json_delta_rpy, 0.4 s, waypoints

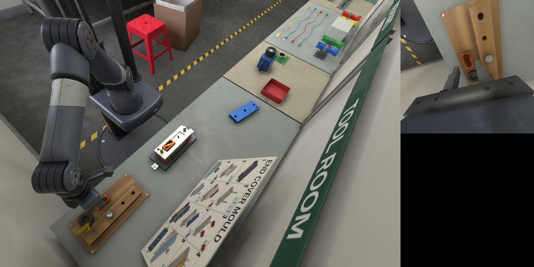R 410 -382 71, 0 0 -100, 100 -2 0, 38. Base. Camera 711 -314 721, -26 46 -85, 78 62 9

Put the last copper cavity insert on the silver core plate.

{"arm": {"position": {"x": 0.8, "y": -0.8, "z": -45.0}, "rotation": {"roll": 0.0, "pitch": 0.0, "yaw": 0.5}}, "base": {"forward": 0.0, "left": -0.2, "turn_left": 0.0}}
